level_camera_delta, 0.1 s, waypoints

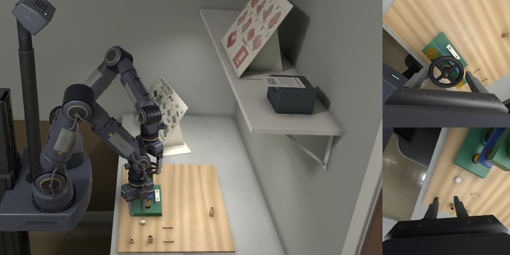R -116 1079 1367, 0 100 0, 82 0 57, 37. L -93 1004 1559, 0 100 0, 77 0 -64, 97. Base. Camera 1190, 4 47 88, 100 -8 0

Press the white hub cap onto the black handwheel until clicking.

R502498508500500500500 L500490500500501500500 B501500500
